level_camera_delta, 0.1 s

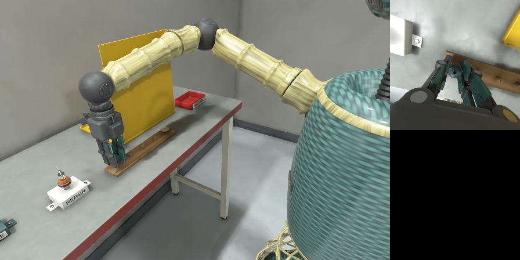R -268 454 598, -1 100 0, 54 0 84, 25. Base. Camera 502, -2 52 85, 100 4 0

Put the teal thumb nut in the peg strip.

R501497500500500500487 B500500500
